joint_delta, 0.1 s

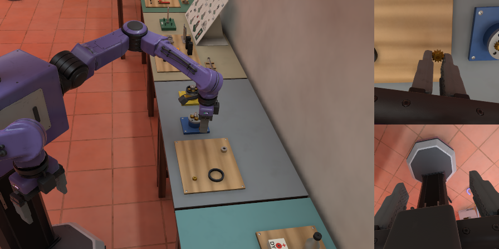R joints 144 40 61 128 101 90 -134, 342 -106 244, 0 0 -100, 0 -100 0, 94. L joints 162 85 9 97 -57 -95 65, 440 520 92, 1 0 -100, -48 88 -1, 16. Torso joints 778. Camera 863 -379 956, -36 66 -65, 84 53 7

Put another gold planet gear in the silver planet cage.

R501501499500500501499500 L468664664466453298570493
